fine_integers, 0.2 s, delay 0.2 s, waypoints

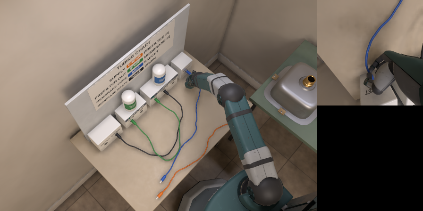R 705 -277 822, 66 -62 -43, -7 52 -85, 0, tips 18 36 105, 19 52 108, 6 44 64. Camera 147 404 2287, 32 -26 -91, -62 -79 1
70544,-27660,82220,-5404,21869,-11924,0,1773,3634,10492,1930,5161,10754,633,4367,6389

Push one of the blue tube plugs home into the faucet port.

72198,-27641,82581,-5378,21882,-12001,117,2261,6360,8424,2638,2503,8179,631,4462,6325
